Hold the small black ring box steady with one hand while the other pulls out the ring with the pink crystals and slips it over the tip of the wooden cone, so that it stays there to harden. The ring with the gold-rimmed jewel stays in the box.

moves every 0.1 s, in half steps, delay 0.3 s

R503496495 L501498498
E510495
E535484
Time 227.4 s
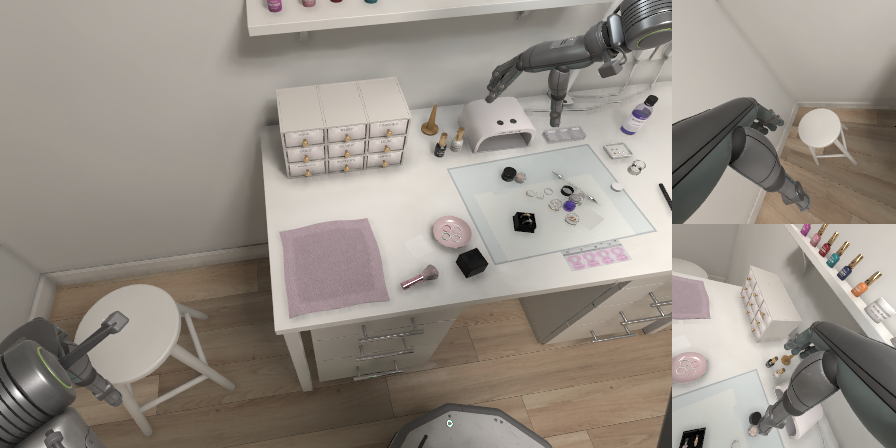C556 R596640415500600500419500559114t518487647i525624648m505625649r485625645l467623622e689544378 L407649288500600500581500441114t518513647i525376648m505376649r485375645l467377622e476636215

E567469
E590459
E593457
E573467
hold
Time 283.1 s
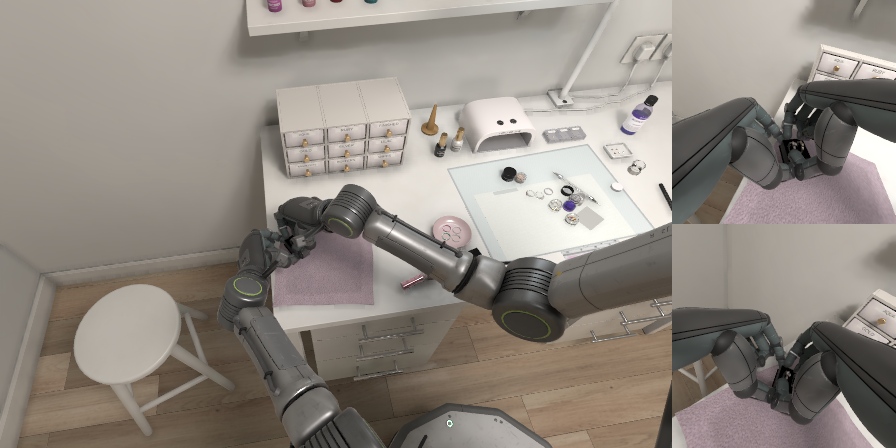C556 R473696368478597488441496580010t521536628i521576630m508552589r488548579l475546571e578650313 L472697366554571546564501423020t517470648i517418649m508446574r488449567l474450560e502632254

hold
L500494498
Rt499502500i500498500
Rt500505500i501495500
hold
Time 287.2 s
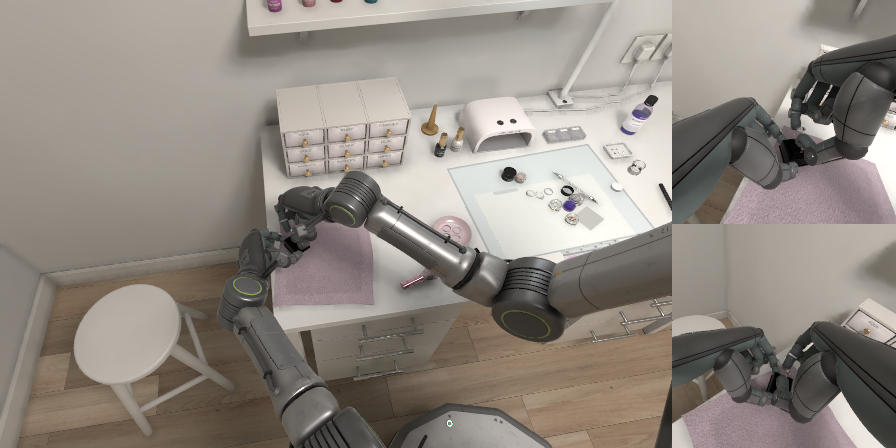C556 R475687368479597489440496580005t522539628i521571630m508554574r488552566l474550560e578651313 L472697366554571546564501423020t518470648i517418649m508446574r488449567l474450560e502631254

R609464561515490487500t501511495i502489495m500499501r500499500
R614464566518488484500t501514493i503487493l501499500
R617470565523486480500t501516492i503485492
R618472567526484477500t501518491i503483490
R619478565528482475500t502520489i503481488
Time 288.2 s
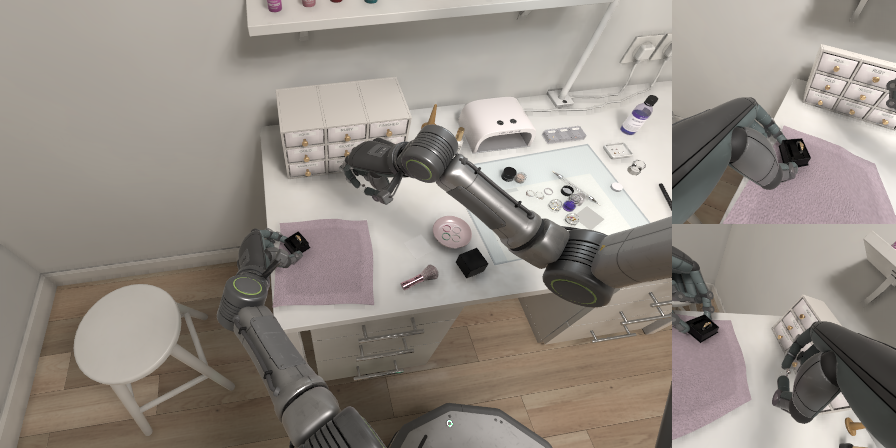C556 R519677395501599516425490566004t521540628i522571630m508553575r488551566l474550560e609654331 L472697366554571546564501423020t517470648i517418649m508446574r488449567l474450560e502631254

R619484565530480474500m500500499
R621484566532480474500m500500501l500500501
R621484566532480474500
R621484564532482474500
R621484566530482474500
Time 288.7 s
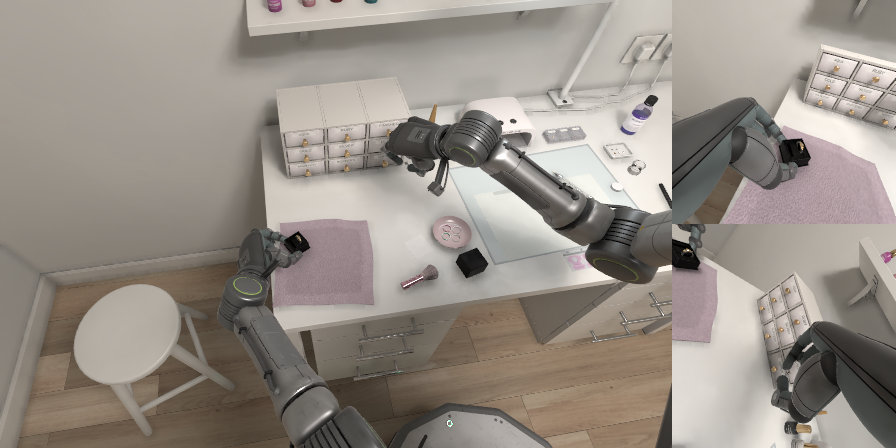C556 R541674408514593535416492554005t522540628i521571630m508554573r488552566l474550559e626651338 L472697366554571546564501423020t517470648i517418649m508446574r488449567l474450560e502631254

R613486570533480472500
R604488578533480472500
R585496587535478471500
R560502597535478471500
R530510607535478471500
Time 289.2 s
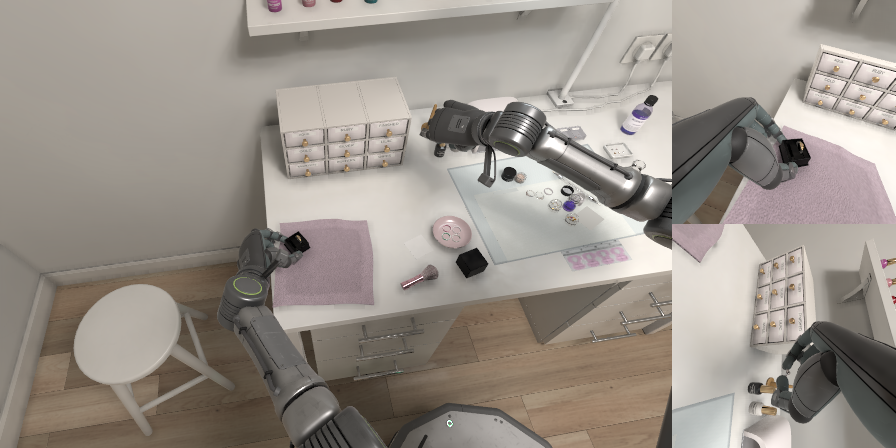C556 R568670425524577560408498539005t522540628i522571630m508554574r488552566l473550560e654641347 L472697366554571546564501423020t517470648i517418649m508446574r488449567l474450560e502631254

R501516617535480473500t500512494i502488494r500500501
R477522622535480473500t501515492i503486492
R462524623534480475500t501517491i503484491
R458526614528482477500t502519490i504482489
R462526598520486484500t502521488i504480487
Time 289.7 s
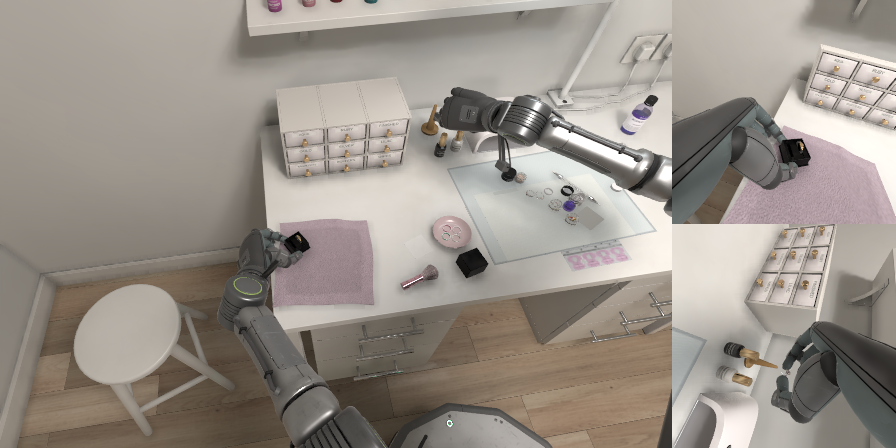C556 R574672449527555579404510526005t521540628i522571630m508554574r488552566l473550560e655636354 L472697366554571546564501423020t517470648i517418649m508446574r488449567l474450560e502631254

R469524573512492490500t503522487i505479486
R477518550t502522487
R486510528
hold
Rt502518490i504482489r499500499
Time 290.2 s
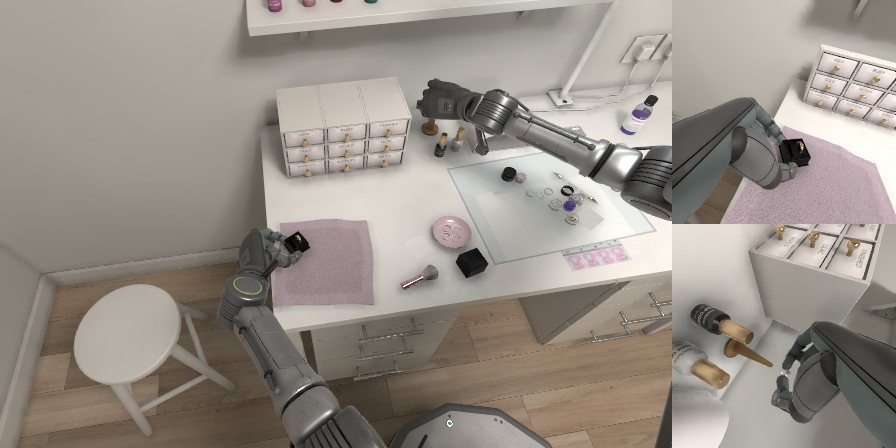C556 R568677469525540588403518519005t522540628i521571630m508554574r488552567l473550560e641636360 L472697366554571546564501423020t517470648i517418649m508446574r488449567l474450560e502632254

Rt501514492i503486492m500500499r499501498l501500499
Rt500510495i502490495
Rr500500499 Lt501473492
Rm500500501r500499500
hold
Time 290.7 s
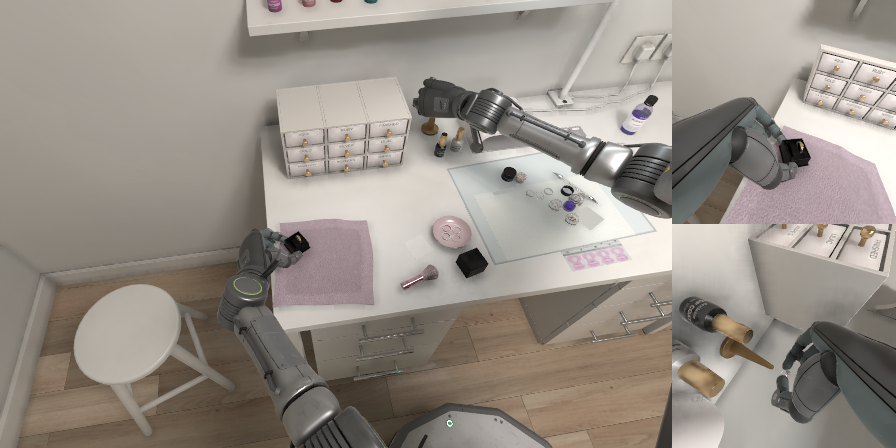C556 R567678471525540588403518519005t521540628i522571630m508554573r488552565l474550560e639636361 L472697366554571546564501423020t517470648i517418649m508446574r488449567l474450560e502632254

R501496496
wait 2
R501504496502500500500
R499510496
R499520496504500499500
R498524498
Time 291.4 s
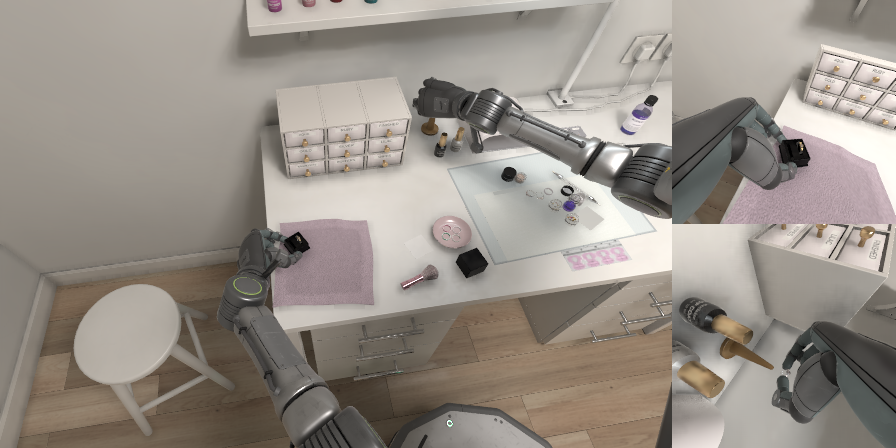C556 R567678471525540588403517519005t521540628i521571630m508554574r488551565l474550559e639636361 L472697366554571546564501423020t516470648i517418649m508446574r488449567l474450560e502632254

R498526498
R500526498
R500524498
R501524496
R501522496
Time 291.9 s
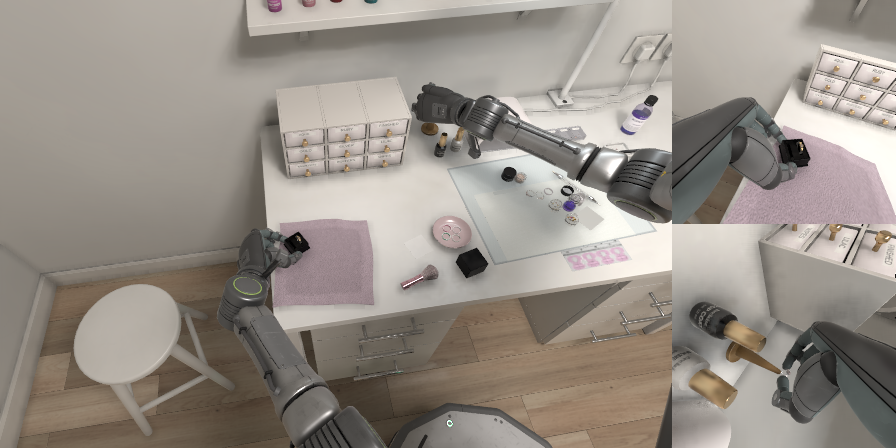C556 R567682471525538589403517519005t521540628i521571630m508554574r488551565l474550559e636638360 L472697366554571546564501423020t516470648i517418649m508446574r488449567l474450560e502632254

R501518496
hold
R500502498
hold
hold
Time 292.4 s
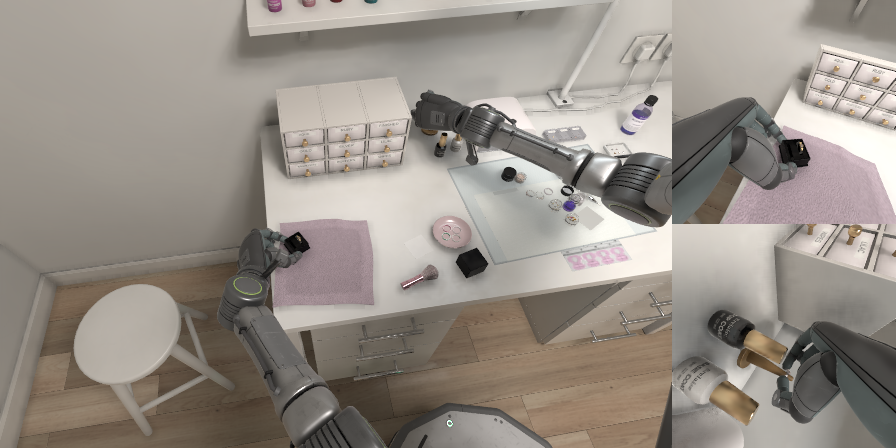C556 R567688470525538589403518519005t521540628i521571630m508554574r488551565l474550559e635639359 L472697366554571546564501423020t516470648i517418649m508446574r488449567l474450560e502632254

Rt501505498i501495498
Rt501500500i500499500
Rt500499500i500501500
hold
Rt500499500i500502500
Rt500499500
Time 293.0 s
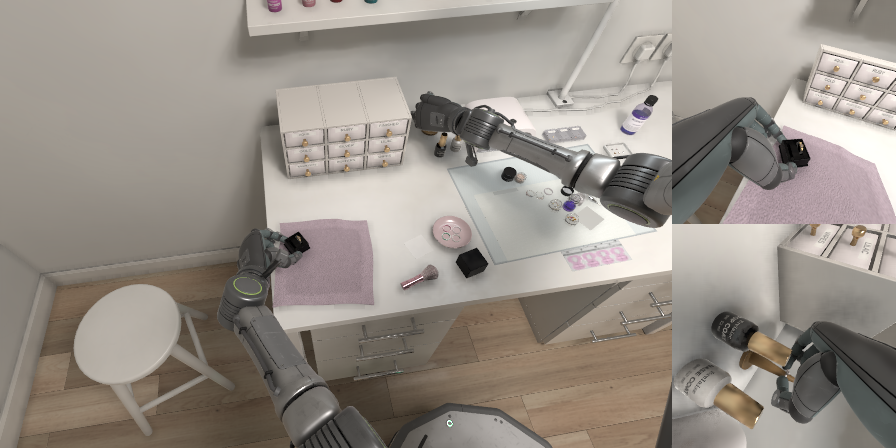C556 R567688471525538589403518519006t522539628i521571630m508554574r488551565l474550559e634639359 L472697366554571546564501423020t516470648i517418649m508446574r488449567l474450560e502632254

Rt499495500i499505500m500500501r500500501l500500501
Rt499492500i499508499m500499506r500500504l501498504
Rt499492501i499508499m500497509r500498504l501497507
Rt499496500m500498509r500497508l501498504
Rm500500507r500499504l501499506
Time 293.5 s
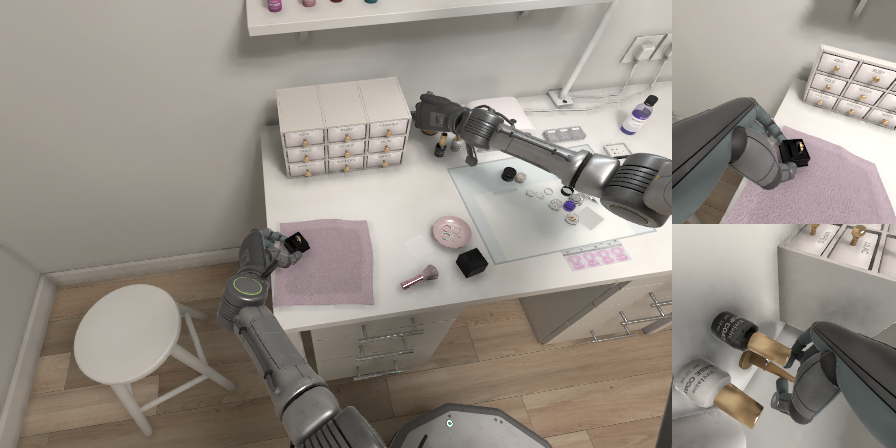C556 R567688471525538589403518519014t521534628i521577630m508554576r488551567l474550561e634639359 L472697366554571546564501423020t516470648i517418649m508446574r488449567l474450560e502632254

Rm500500505r500497505l501499505
R501492494r500498504
R502484490
R504466480500500502500r500500502l500500501 Lt503473492
R509448467498502502500r500501502
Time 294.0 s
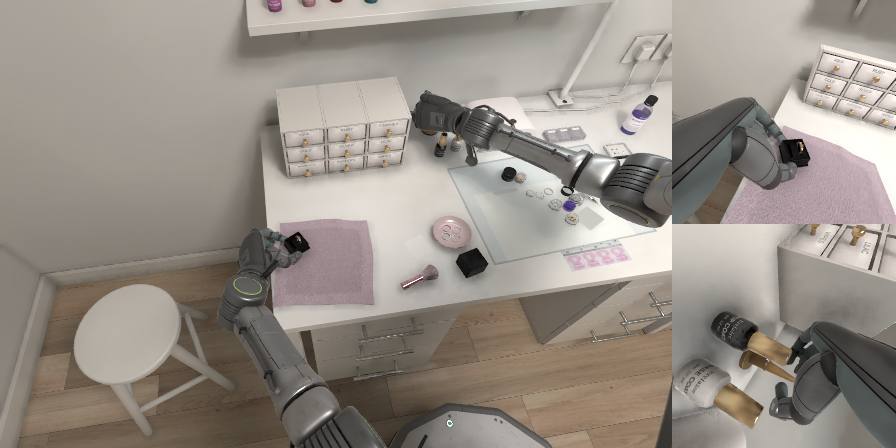C556 R567688471525538589403518519019t520530628i520582629m508552588r488547576l475547570e634639359 L472697366554571546564501423020t516470648i517418649m508446574r488449567l474450560e502632254

R516434446492506507500
R522432427483510513500
R526436418478514518500
R528446418475516519500
R524458429478514518500
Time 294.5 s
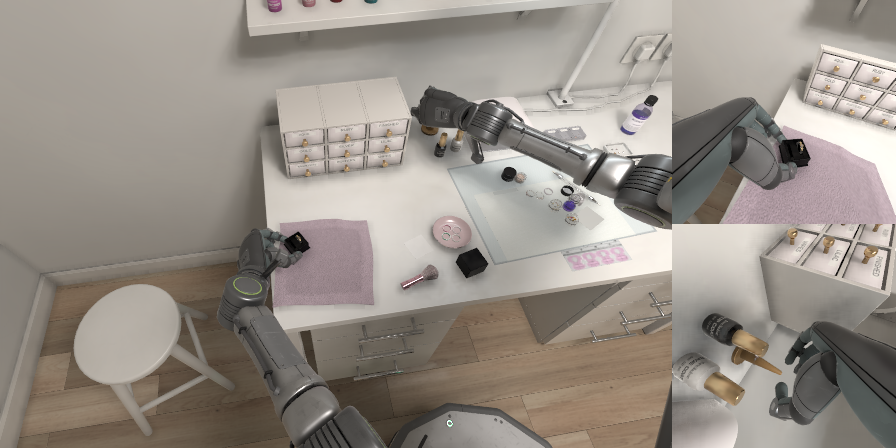C556 R569679463526543587403515521019t520530628i520582629m508551588r488548578l474547571e643638357 L472697366554571546564501423020t516470648i517418649m508446574r488449567l474450560e502632254

R520470447483510513500
R512480466490508508500
R506488481495504505500
hold
hold
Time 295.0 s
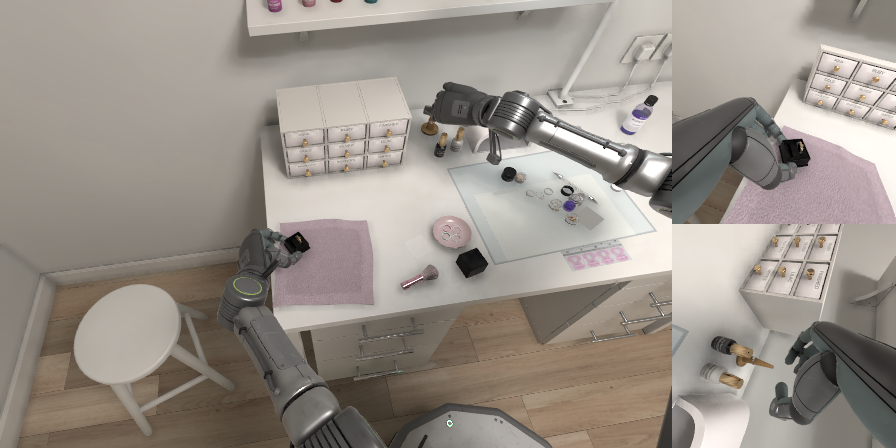C556 R573671450527557578404508527019t520530628i520582629m508551588r488548579l474547571e654636355 L472697366554571546564501423020t516470648i517418649m508446574r488449567l474450560e502631254

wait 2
Rt501497505i499504507
Rt501487515i497517517
Rt500474519i497532518
Rt499467513i499531510
Rt498473504i501523501
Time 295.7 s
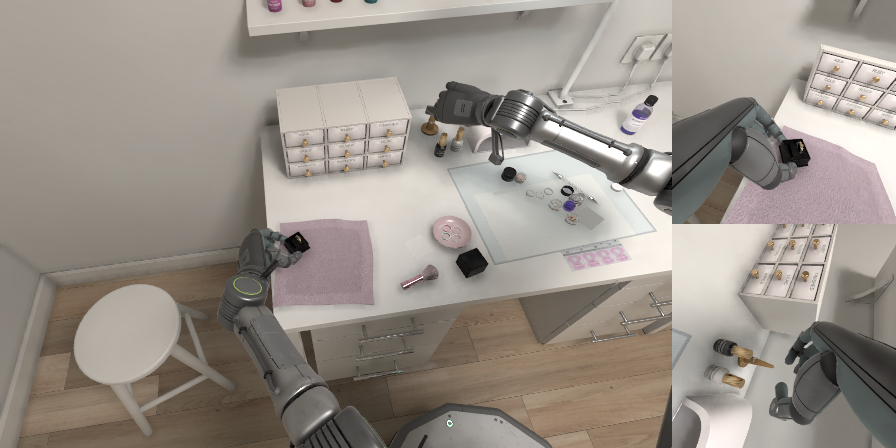C556 R574671449527558577404507528023t520528631i519585634m508551588r488548579l474547571e655635355 L472697366554571546564501423020t516470648i517418649m508446574r488449567l474450560e502631254

hold
Rt499493499
Rt499496499
hold
hold
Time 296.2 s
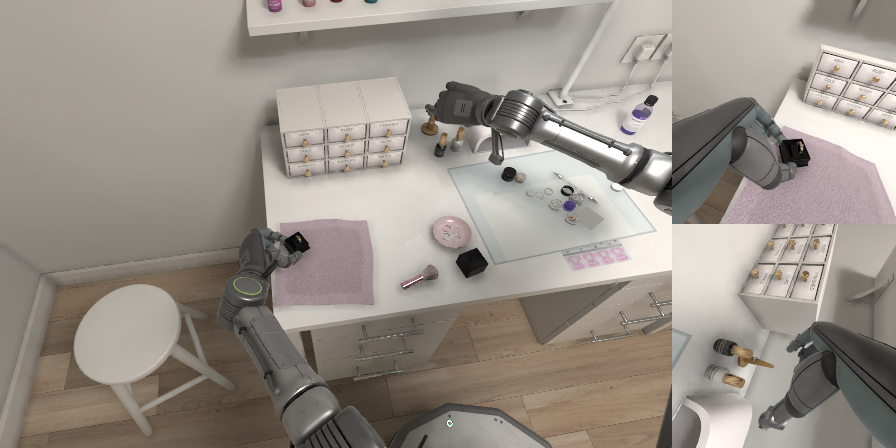C556 R574671449527558577404507528080t519490647i518624648m508551588r488548579l474547571e655635355 L472697366554571546564501423020t516470648i517418649m508446574r488449567l474450560e502631254

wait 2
R503496486498502502500t500508501i500492501
R505494470495504505500t500512501i500489501
R508490438488508508500t500514501i500488501 Lt504473492i504525493
R510486410483510513500t500512500i500490500
R501484385478514518500t500511500i500490500
R489484373472518523500t500511500i500489500
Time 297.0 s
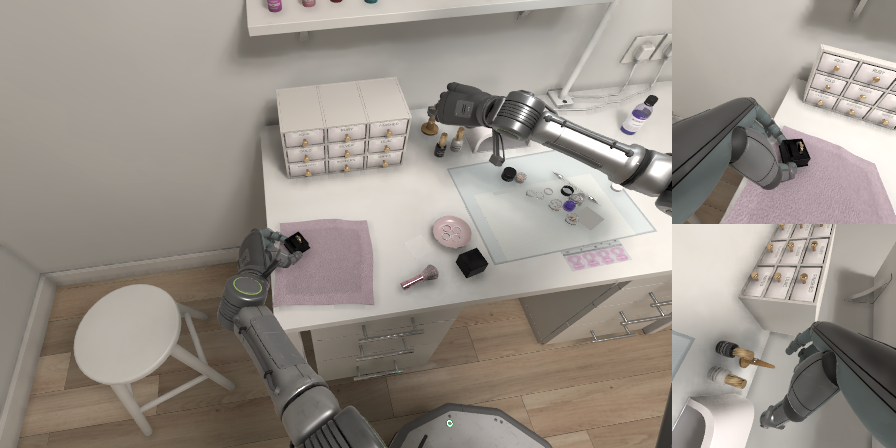C556 R574671445527561575405506530066t518499648i518613649m508551588r488548579l474547571e656636353 L472697366554571546564501423020t517470648i517418649m508446574r488449567l474450560e502631254

R462488375470520524500t500511500i500489500
R438494384468522526500t500505500i500494500
R409498402466520525500t500504500i500495500
R390502416468520526500t500499500i500499500
R379504428468520524500t500505500i500494500m500500499r500500499l501500499
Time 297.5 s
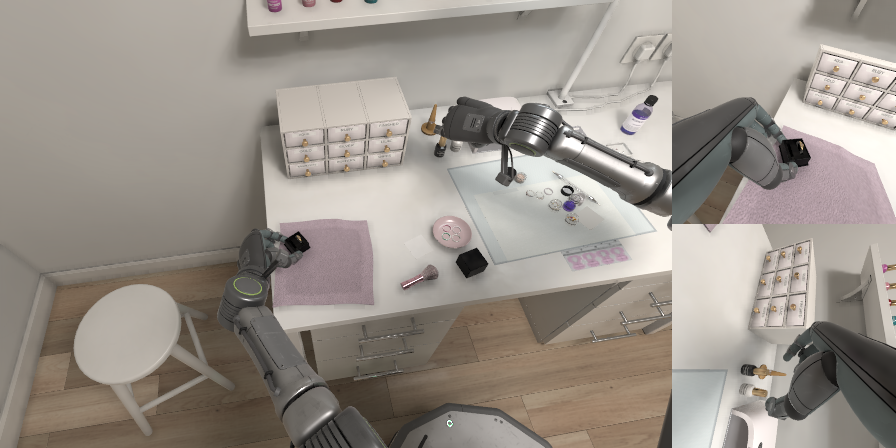C556 R570669421525577559408498540042t518514648i518597649m508551588r488548579l474547571e656641344 L472697366554571546564501423020t517470648i517418649m508446574r488449567l474450560e502631254

R375506433470520524500t500501500i500499500m500500501r500501500l501500500
R373506437471518522500t500502500i500499500
R375506437471518522500t500501500r500500501
R375506437471518522500t500501500
R375506437470518524500
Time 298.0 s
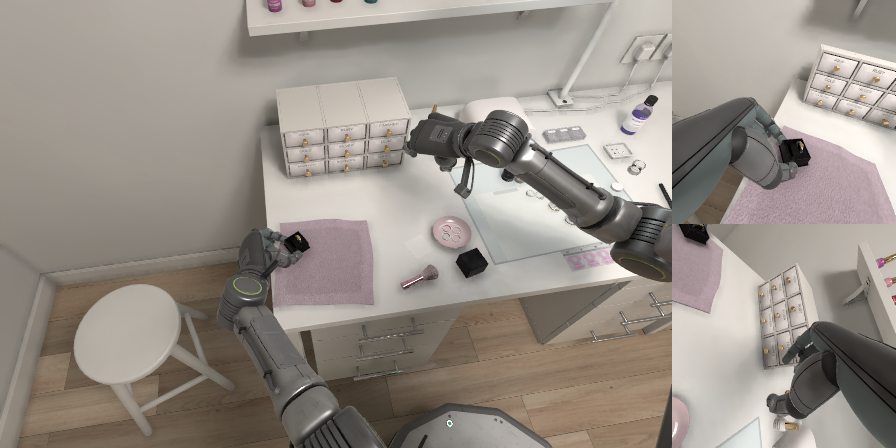C556 R549671407518590540415494552037t518517648i518593649m508551588r488548578l475547570e637650338 L472697366554571546564501423020t517470648i517418649m508446574r488449567l474450560e502631254

R375508437472518525500
R377508438472518525500
R377508438472518525500
R377506438472516525500
R377508438472516525500
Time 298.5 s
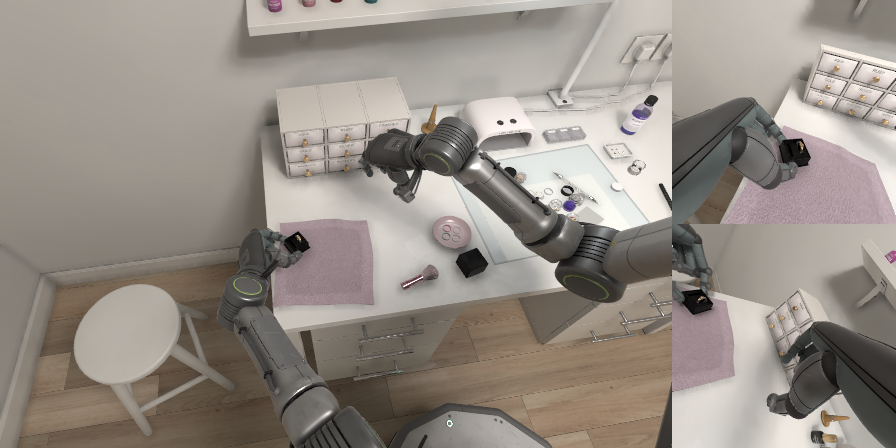C556 R522674393506598519424493564037t518518648i518593649m508551589r488548579l475547571e611654331 L472697366554571546564501423020t517470648i517418649m508446574r488449567l474450560e502631254

R377510438472518523500
R378516438472518523500
R384524440475516521500
R405548448480512518500
R425568459487508513500
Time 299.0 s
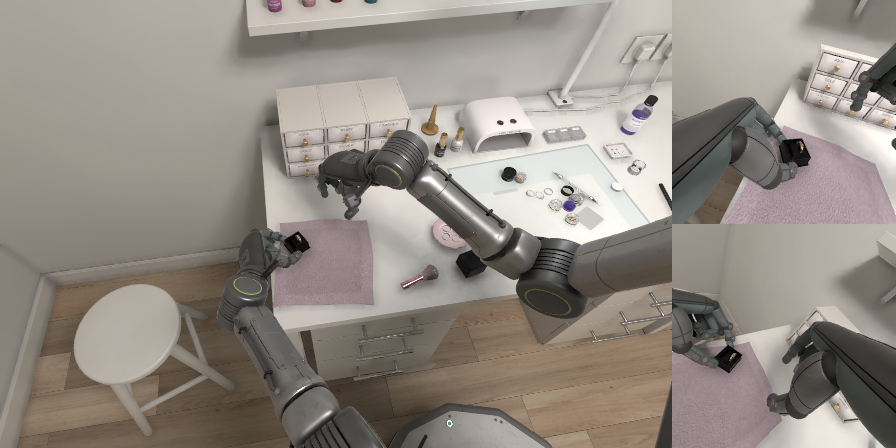C556 R494677379490599497435496576037t518518648i518593649m508551589r488548579l475547571e588652322 L472697366554571546564501423020t517470648i517418649m508446574r488449567l474450560e502631254

R455582474
R475580484
R492566492
R501548496
R502528498
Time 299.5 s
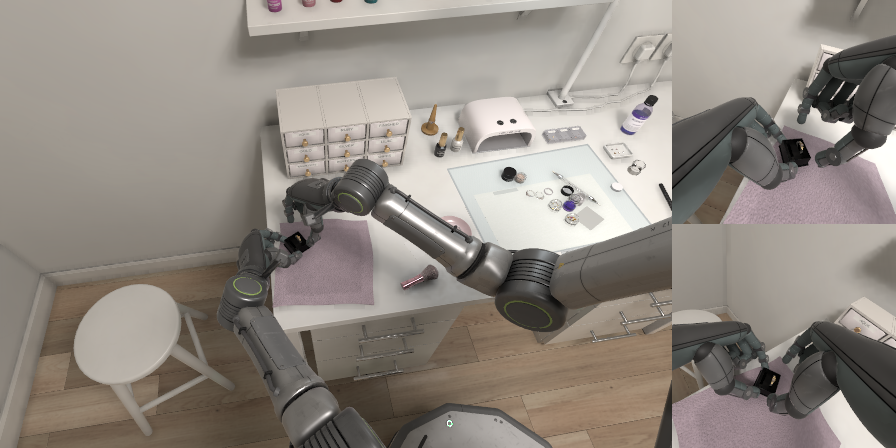C556 R478690371481597487439499580037t518518648i518593649m508551589r488548579l475547571e580651317 L472697366554571546564501423020t517470648i517418649m508446574r488449567l474450560e502632254

hold
Lt502473492
Rt500501500i500499500
Rt500505500i500495500
hold
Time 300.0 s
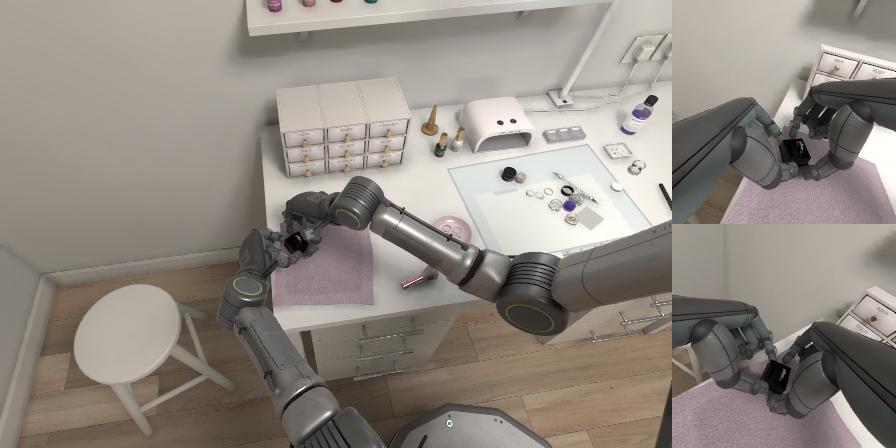C556 R478696371481597488439498580037t518518648i518593649m508551589r488548579l475547571e580651316 L472697366554571546564501423020t517470648i517418649m508446574r488449567l474450560e502632254

Rt500504500i500495500
Rt500503500i500496500
Rt500503500i500496500
Rt500504500i500496500
Rt500504500i500496500
Rt500504500i500496500
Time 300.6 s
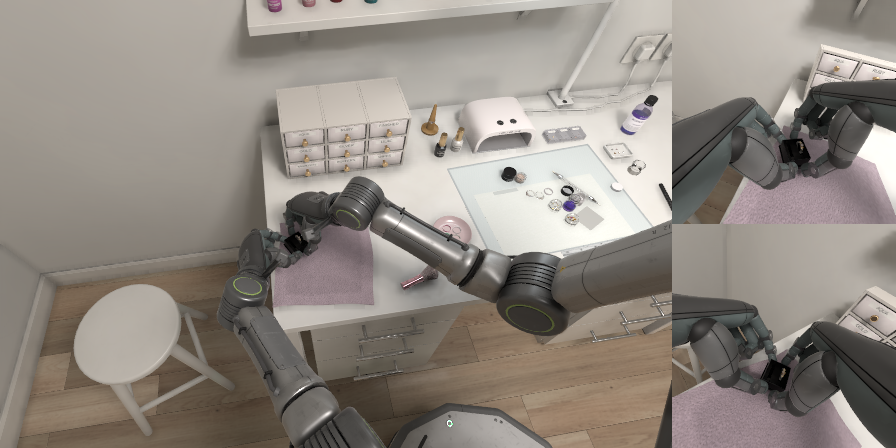C556 R478696371481597488439498580028t518523648i518587649m508551589r488548579l475547571e580651316 L472697366554571546564501423020t517470648i517418649m508446574r488449567l474450560e502631254

Rt500504500i500499500
Rt500499500
Rt500505499i500494499m500500499r500500499l500500499
Rt501511498i501487497m500500496r500500496l500500497
Rt501516497i502483496
Rm500500496r500500496l501501497
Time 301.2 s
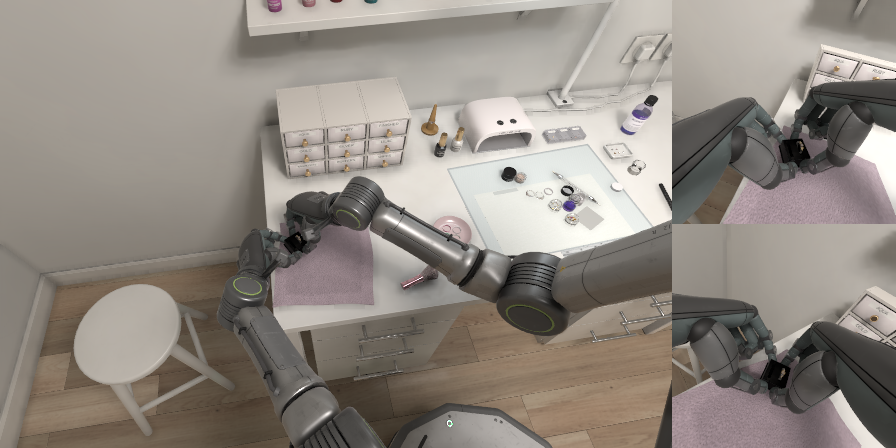C556 R478696371481597488439498580023t518527648i518584649m508551589r488548579l475547571e580651316 L472697366554571546564501423020t517470648i517418649m508446574r488449567l474450560e502631254

Rt501516496i502484496m500500496r500500497l501501497
Rm500500496r500500497l501501497
Rm500500496r500500497l500500497
Rm500500496r500501497l500500497
Rm500500496r500501497
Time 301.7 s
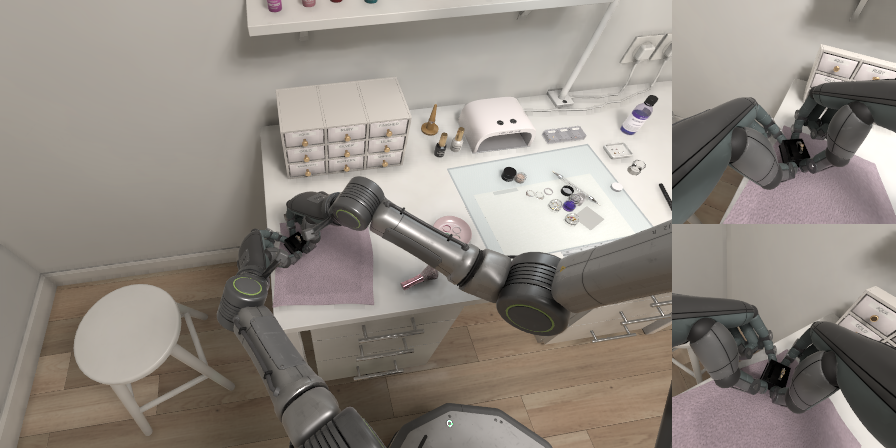C556 R478696371481597488439498580020t518529648i518582649m508552583r488548574l475547567e580651316 L472697366554571546564501423020t517470648i517418649m508446574r488449567l474450560e502632254

Rm500500497r500501497l500501498
Rm500501497l500501498 Lt501486497i502513497
Rr499501498 Lt500501500i500501500
Li500499500
Rm500501499r499502499l500501499
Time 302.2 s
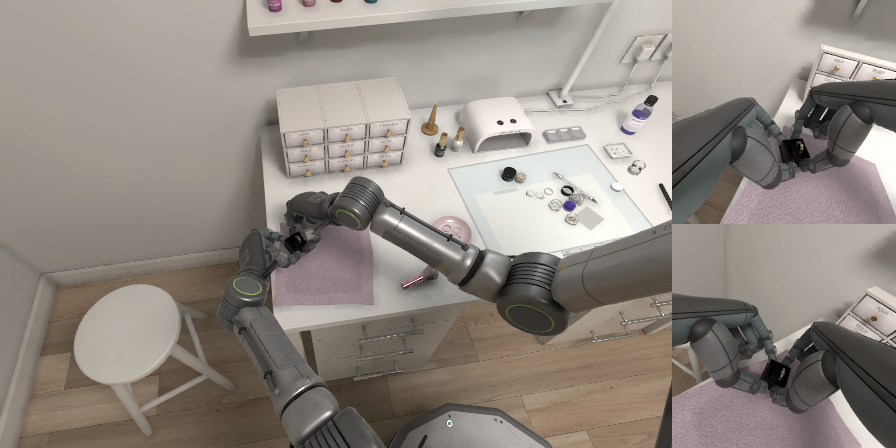C556 R478696371481597488439498580019t518529648i518582649m508552577r489549569l475548562e580651316 L472697366554571546564501423020t517470648i517418649m508446574r488449567l474450560e502631254

Lt500500499i500499500
hold
Lt500505500i500496500m500500501r500500501l500500501
Lt501510501i501491500m500501506r500502505l500501502
Lt501510501i501491500m500501507r500501504l501502506
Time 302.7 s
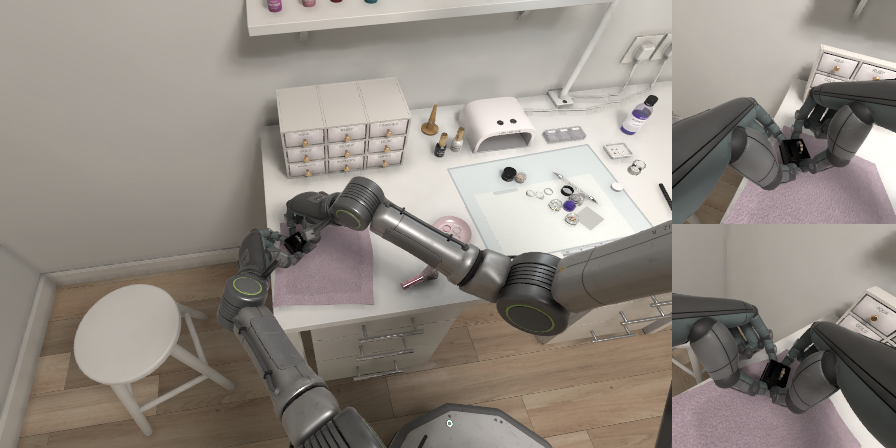C556 R478696371481597488439498580021t518529648i518582649m508553574r488550567l474550561e580651316 L472697366554571546564501423024t517472647i517415649m508446574r488449567l474450560e502631254

Lt501506500i501495500m500500507r500502508l501504505
Li500499500m500500507l501502506
Lm500501506r500501506l501501505
Lm500501505r500500503
hold
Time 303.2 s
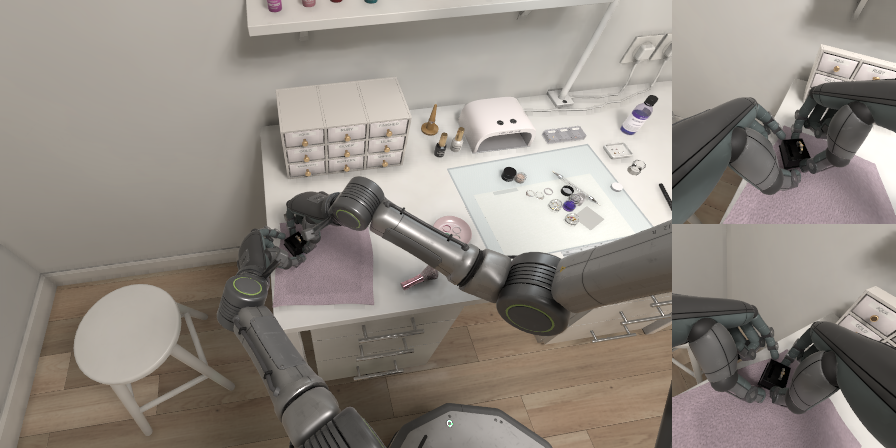C556 R478696371481597488439498580021t518529648i518582649m508553574r488550567l474550560e580651316 L472697366554571546564501423038t518482648i518406649m508447583r488452575l474454567e502631254

Lr500500501
hold
L499492494
L494486490l500500501
R504492499 L485474482
R508480500 L475460474
R522460501 L465444466
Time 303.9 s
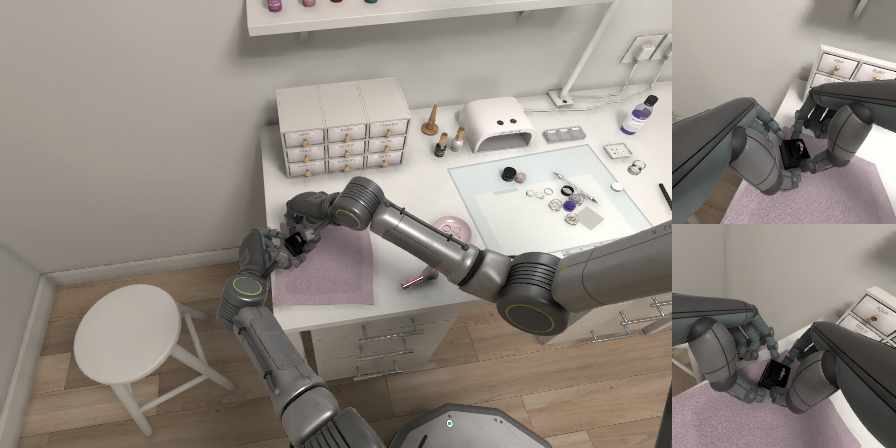C556 R478696371481597488439498580021t518529648i518582649m508553574r488550567l474550560e580651316 L472697366554571546564501423037t518483648i518406649m508448588r488452579l475454571e502632253

R542438503500498500500 L456426457
R570432507500494500500 L449414452
R600440512500488500500 L446404449
R622458513498482500500 L447406451
R636476516498478500500 L451412454
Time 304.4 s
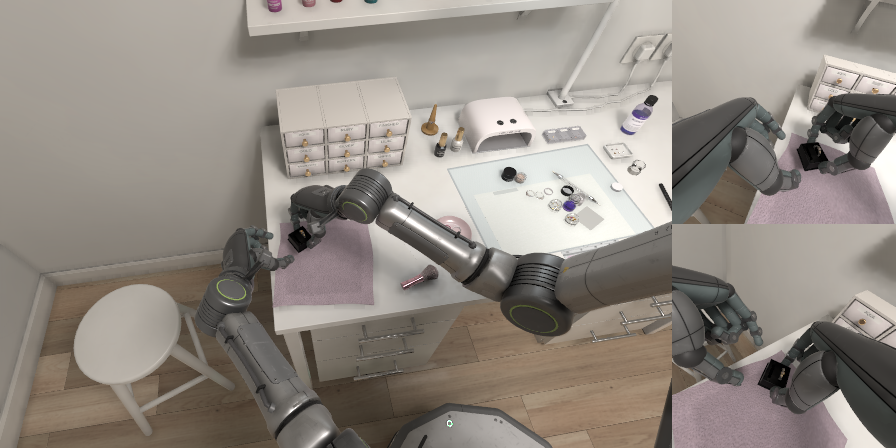C556 R484688372481597488439498579021t518529648i518582649m508553574r488550567l474550560e584652316 L464686359554571546564501423037t518483648i518407649m508448588r488452579l475454571e502636247

R640486517498476500500 L459426462
R644492517498474498500 L471446473
R644494517500474500500 L484466482
R644494518498474500500 L492482490
R644496518498474500500
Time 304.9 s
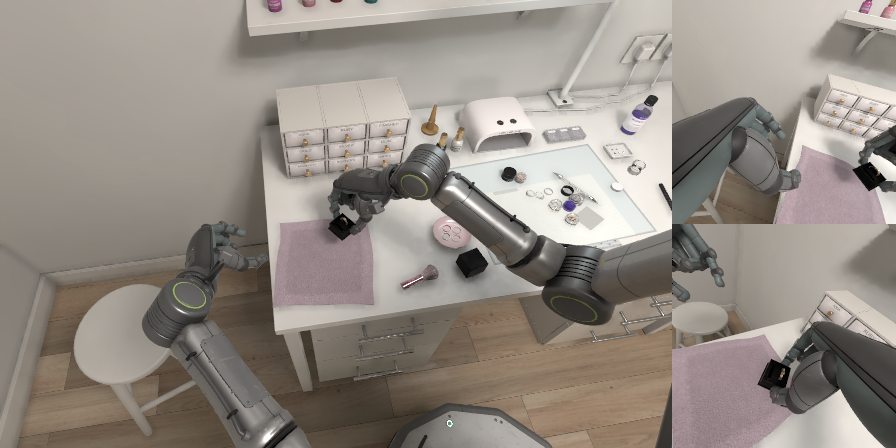C556 R510683375483597485428498570021t518529648i518582649m508553574r488550567l474550560e609656324 L455669351554571546564501423037t518483648i518407649m508448588r488452579l475454571e497638241

R644494518498474500500
R644494516498474500500
R644494516498474500500
R642494515500474500500
R642494517500474500500
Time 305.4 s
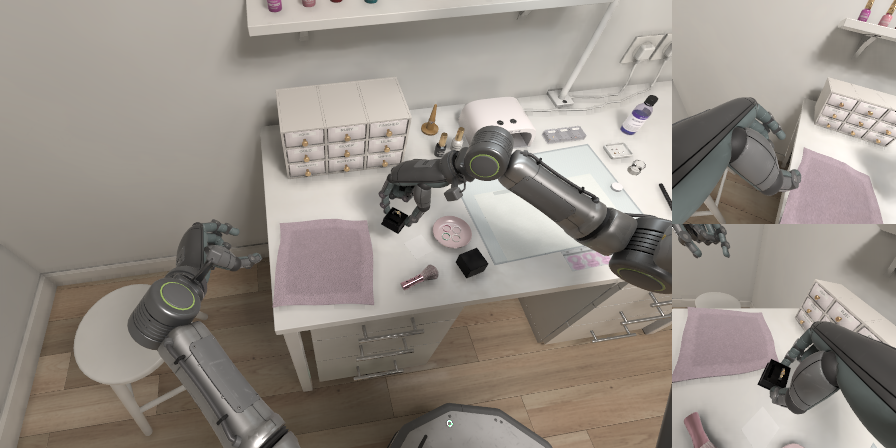C556 R536682378486597483418498557021t518529648i518582649m508553574r488550567l474550560e635652334 L454667350554571546564501423037t518483648i518407649m508448588r488452579l475454571e495637240

R642492517500476500500
R642494517498476500500
R642494517498476500500
R642494517498476500500
R642494517500476500500
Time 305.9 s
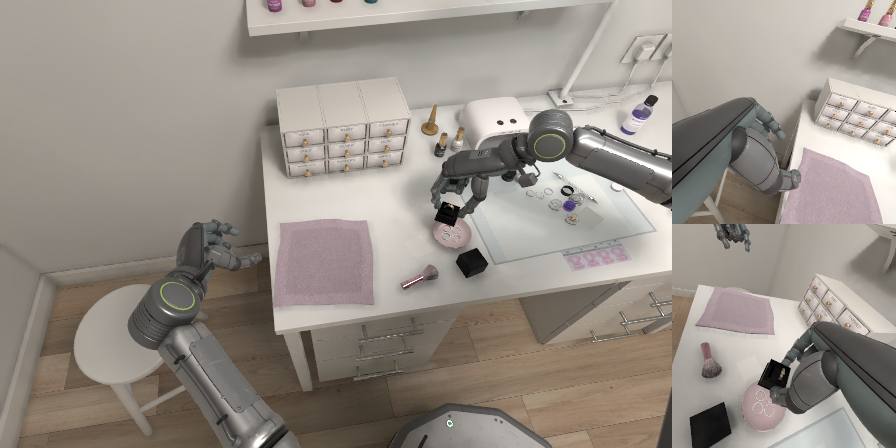C556 R568681382489598480408498540021t518529648i518582649m508553574r488550567l474550560e674630346 L454667350554571546564501423037t518483648i518407649m508448588r488452579l475454571e495637240

R642494517500476500500
R638500516500476500500
R632510515500476500500
R610532512500480500500
R578560507500486500500
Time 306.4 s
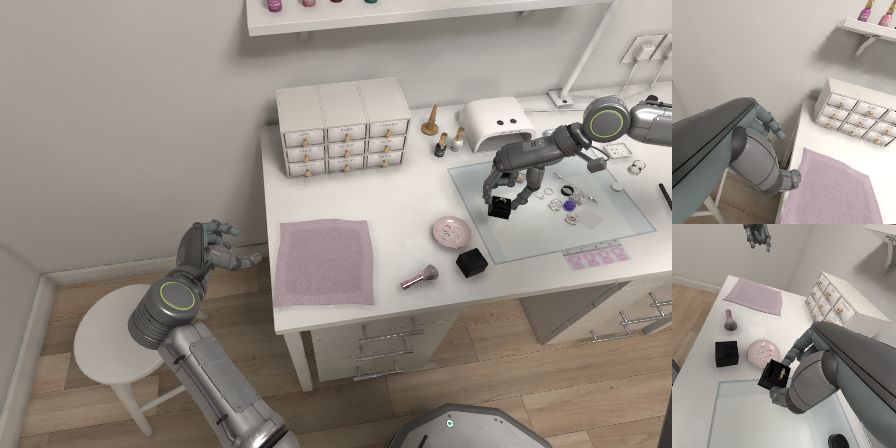C556 R597681386493597479403498523021t518529648i518582649m508553574r488550567l474550560e695604352 L454667350554571546564501423037t518483648i518407649m508448588r488452579l475454571e495637240

R545580502
R519584498
R505570497
R500548498500498498500
R501528496
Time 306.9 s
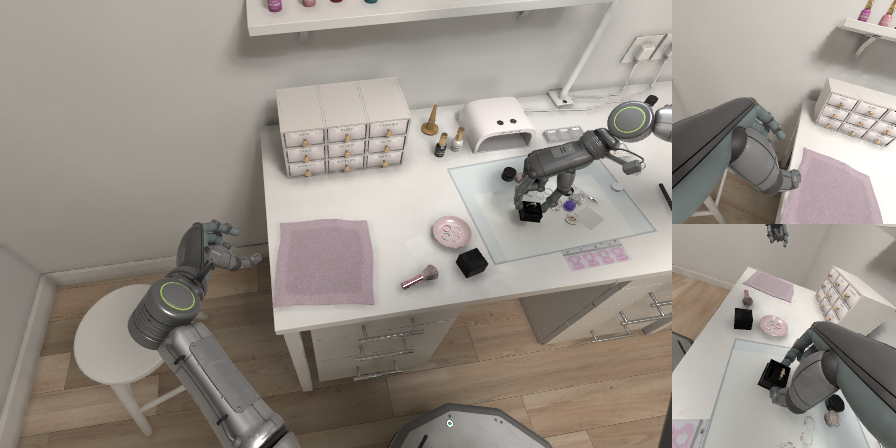C556 R613692388495597478401498514021t518529648i518582649m508553574r488550567l474550560e698605348 L454667350554571546564501423037t518483648i518407649m508448588r488452579l475454571e495637240

R500512498t500515496r500501499
R500504498
hold
hold
hold
